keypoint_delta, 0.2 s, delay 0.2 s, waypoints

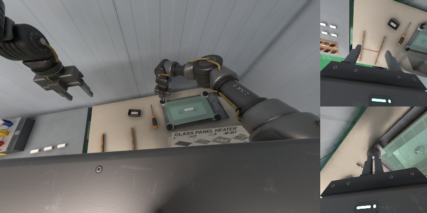R 20 682 454, 0 100 0, 95 0 -31, 8. L -324 353 252, 0 100 0, 98 0 22, 70. Base. Camera 1601, 0 87 49, 100 0 0

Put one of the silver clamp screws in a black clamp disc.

R501500499507500499493501504 L499500499502499502502501502 B500500500
